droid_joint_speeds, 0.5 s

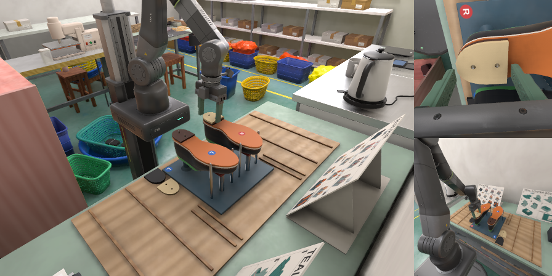R joints -17 24 114 -8 44 113, 404 17 180, 0 -10 -99, 100 0 0, 76. Torso joints 505. Base. Camera 997 -575 650, -59 58 -56, 71 70 -3

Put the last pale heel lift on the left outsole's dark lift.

[0.10, -0.19, -0.08, 0.04, 0.22, -0.60, 0.20, 0.000, 0.000, 0.000, 0.000]
